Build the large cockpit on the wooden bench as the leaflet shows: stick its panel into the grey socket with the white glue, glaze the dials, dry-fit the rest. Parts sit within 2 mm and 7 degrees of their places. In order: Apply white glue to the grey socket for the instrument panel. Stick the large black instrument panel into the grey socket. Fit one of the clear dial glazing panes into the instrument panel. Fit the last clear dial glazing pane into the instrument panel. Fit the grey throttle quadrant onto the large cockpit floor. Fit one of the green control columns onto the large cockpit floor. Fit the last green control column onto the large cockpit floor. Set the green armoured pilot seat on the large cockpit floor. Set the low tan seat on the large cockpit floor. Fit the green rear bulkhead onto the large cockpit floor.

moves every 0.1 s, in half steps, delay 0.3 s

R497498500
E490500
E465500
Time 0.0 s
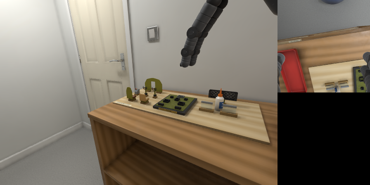C518 R546507312500600500437500577152t500408677i515590678m485590678e567389210

E434500
E412501
E411501
E432500
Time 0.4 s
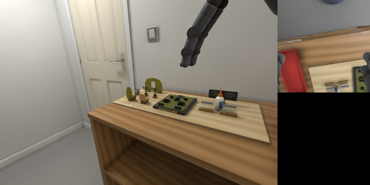C518 R546507312500600500437500577152t500408677i515590678m485590678e567389210

hold
hold
hold
hold
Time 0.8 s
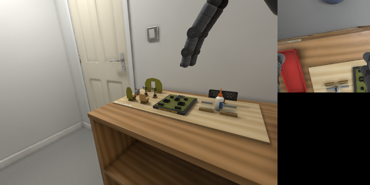C518 R546507312500600500437500577152t500408677i515590678m485590678e567389210

hold
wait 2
B503503503
B511510511
B520520521
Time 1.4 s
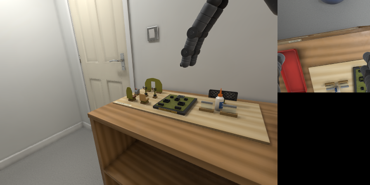C518 R546507312500600500437500577152t500408677i515590678m485590678e567389210

B529530531
B537537539
B541541544
B542543546
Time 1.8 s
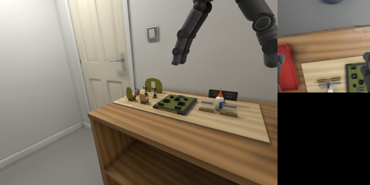C518 R543506326500600501433499574152t500408677i515590678m485590678e568389222

B542543545
B538538541
B531531534
B522523525
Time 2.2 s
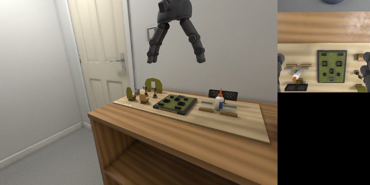C518 R529507369500600500424500565152t500408677i515590678m485590678e567389266

B513513514
hold
R498496496
hold
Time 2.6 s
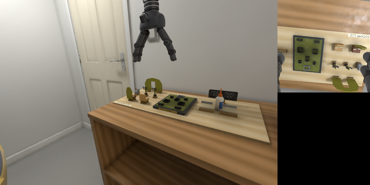C518 R516507396500600500419500558152t500408677i515590678m485590678e563389300

hold
R499502504t500501500i500499500m500499500
R520506491503496500500t500509500i500491500m500491500
R542510476506494503500t500512500i500488500m500488500
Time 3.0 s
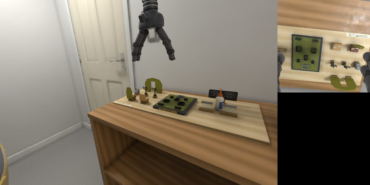C518 R516506396500600500419500558152t500408677i515590678m485590678e563389303

R558516467511488505500t500511499i500489499m500489499
R564520467516482507500t500508499i500490499m500490499e559538410
R567520467520478508500t500506500i500489500m500489500e560544395
R564520467523476508500t500506500i500488500m500488500e561552385
